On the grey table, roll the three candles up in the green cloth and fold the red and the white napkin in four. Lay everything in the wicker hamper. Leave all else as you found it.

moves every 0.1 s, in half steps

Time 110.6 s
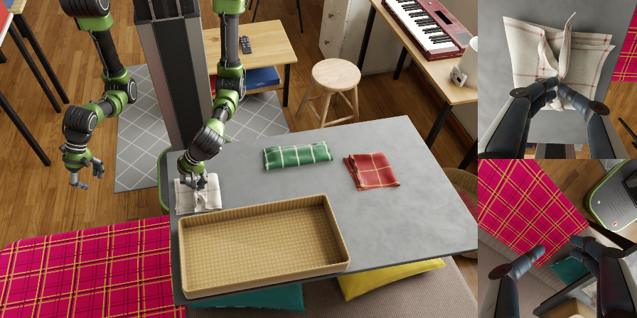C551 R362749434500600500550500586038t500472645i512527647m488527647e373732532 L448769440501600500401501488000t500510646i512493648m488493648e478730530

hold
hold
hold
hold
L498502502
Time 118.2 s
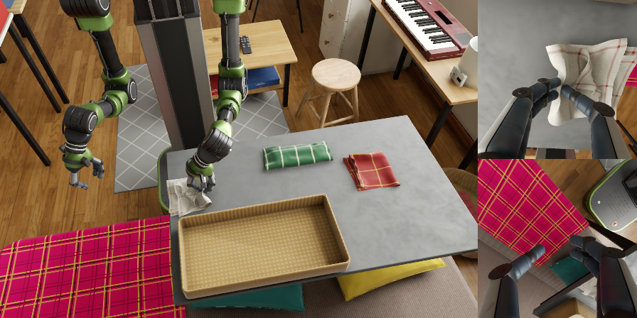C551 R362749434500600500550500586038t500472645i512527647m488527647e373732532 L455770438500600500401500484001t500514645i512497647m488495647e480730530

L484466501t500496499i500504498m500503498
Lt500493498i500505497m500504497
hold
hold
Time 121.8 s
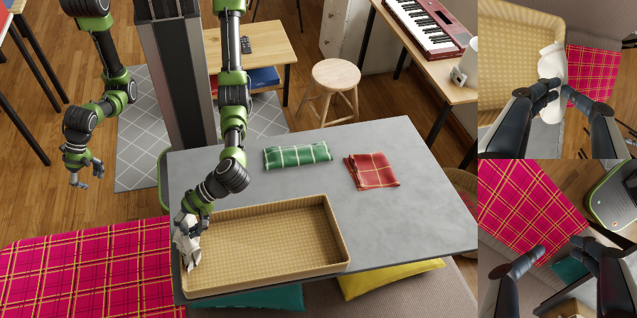C551 R362749434500600500550500586038t500472645i512527647m488527647e373732532 L453744380470592475407466487000t500514645i512497647m488496647e483707487

L557556512495500495500
L559552510496498485500
L559550510500498476500
L561546510501496470500
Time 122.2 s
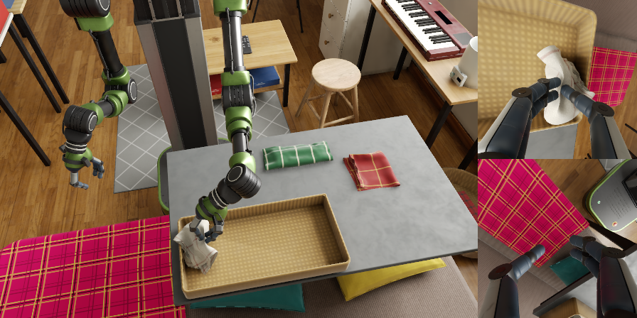C551 R362749434500600500550500586038t500472645i512527647m488527647e373732532 L462754382476594476405472486000t500514645i512497647m488496647e486709490

L563542509502496466500
L565538509500496465500
L564534507500496465500
L554532505499496469500
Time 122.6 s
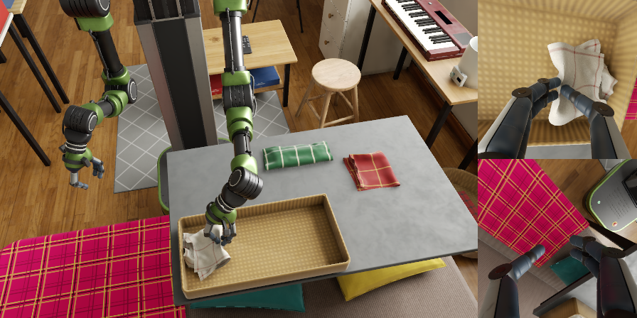C551 R362749434500600500550500586038t500472645i512527647m488527647e373732532 L474764384497598479402493483000t500514645i512497647m488496647e486710490

L536528502498498473500
L517522497497498479500
L501514494497498483500i500506498m500504498
L495500491t500498499i500500499m500500499
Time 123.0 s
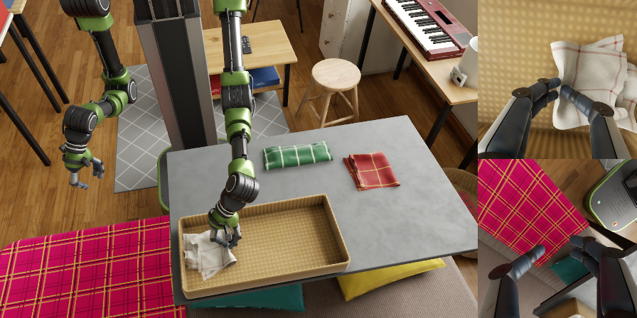C551 R362749434500600500550500586038t500472645i512527647m488527647e373732532 L478771385509598481402505482000t500513645i512497647m488496647e485709490

L495488491493500495500t500503500i500491500m500491500
Lt500507500i500484499m500485500
Lt500508500i500484499m500485500
Li500489500m500490500
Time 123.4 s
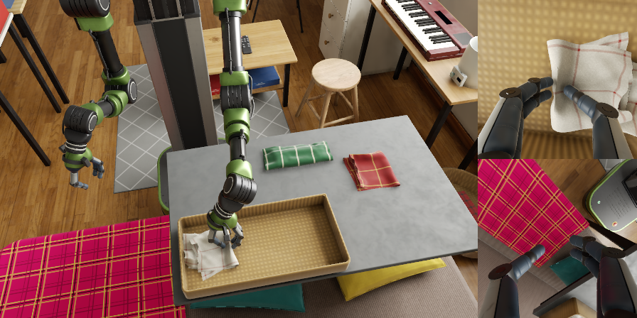C551 R362749434500600500550500586038t500472645i512527647m488527647e373732532 L477772385510598481402507482020t500520645i512483646m488483646e485709490

hold
hold
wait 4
L500470488
hold
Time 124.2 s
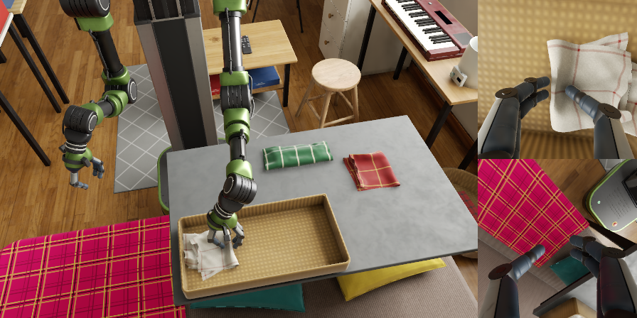C551 R362749434500600500550500586038t500472645i512527647m488527647e373732532 L477772384510598481402506482024t500521645i512480646m488480646e485709490

L500470488
hold
hold
L499460492
L499446494494500499500t500505500i500495500m500495500
